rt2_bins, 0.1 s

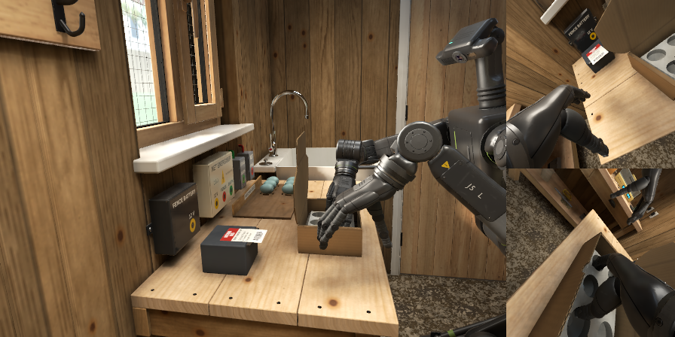R 447 150 835, 18 1 -98, 0 100 1, 82, tips 16 -2 124, 23 95 126, 6 95 125, -10 42 56, -22 42 51. L 420 436 918, 0 0 -100, -100 0 0, 96, tips 15 12 123, 21 -106 124, 4 -106 125, -13 -107 122, -28 -104 102. Base. Camera 443 1094 1209, 25 -94 -21, -97 -25 -5

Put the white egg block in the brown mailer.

0 128 129 129 128 128 128 25 128 128 128 128 130 128 128 130 128 128 128 128 128 128 128 128 128 128 128 128 128 0 128 128 128 128 128 128 128 128 128 128 128 128 128 128 128 128 128 128
